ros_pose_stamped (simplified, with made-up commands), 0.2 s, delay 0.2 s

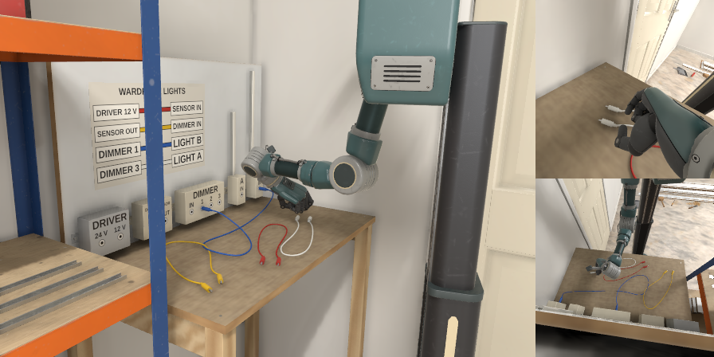R 329 -415 44, 3 -47 -88, -100 -5 -1, 12, tips 17 28 106, 17 65 108, 7 43 74, -10 40 66, -21 39 59. Base. Camera 19 924 442, 28 -94 -21, -96 -29 2
pose: {position: {x: 0.3292, y: -0.4151, z: 0.0435}, orientation: {x: 0.703, y: -0.669, z: 0.177, w: 0.165}}
gripper: {position: 0.0116}
thumb: {thumb_x: 0.0169, thumb_y: 0.0278, thumb_z: 0.1065}
index: {index_x: 0.0174, index_y: 0.0654, index_z: 0.1076}
middle: {middle_x: 0.0065, middle_y: 0.0433, middle_z: 0.0737}
ring: {ring_x: -0.0097, ring_y: 0.0401, ring_z: 0.0658}
little: {little_x: -0.0210, little_y: 0.0391, little_z: 0.0593}
base: {forward: 0.0000, left: 0.0000, turn_left: 0.000}

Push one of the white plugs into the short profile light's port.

pose: {position: {x: 0.3310, y: -0.4439, z: 0.0117}, orientation: {x: 0.703, y: -0.669, z: 0.177, w: 0.165}}
gripper: {position: 0.0119}
thumb: {thumb_x: 0.0163, thumb_y: 0.0281, thumb_z: 0.1059}
index: {index_x: 0.0172, index_y: 0.0656, index_z: 0.1075}
middle: {middle_x: 0.0065, middle_y: 0.0436, middle_z: 0.0737}
ring: {ring_x: -0.0097, ring_y: 0.0401, ring_z: 0.0656}
little: {little_x: -0.0207, little_y: 0.0392, little_z: 0.0593}
base: {forward: -0.0001, left: 0.0001, turn_left: 0.001}
